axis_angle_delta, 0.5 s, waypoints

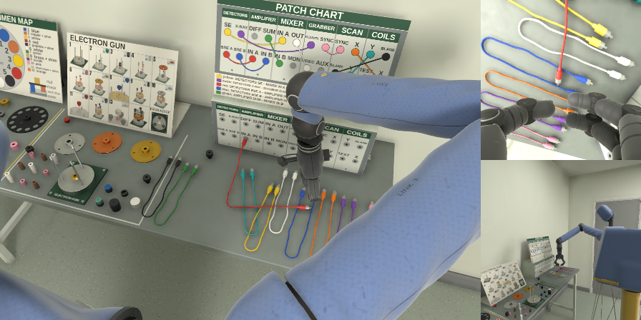R 729 -312 946, 5 -16 -99, 95 32 0, 15, tips 0 -19 159, 15 18 160, -15 18 160. Base. Camera 24 -310 1843, 63 19 -75, 29 -96 0

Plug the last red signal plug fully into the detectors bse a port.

position: -1.4 1.9 -5.4; rotation: -0.07 -0.04 -1.00 3.6; thumb: 0.0 0.0 0.0; index: 0.0 0.0 0.0; middle: 0.0 0.0 0.0
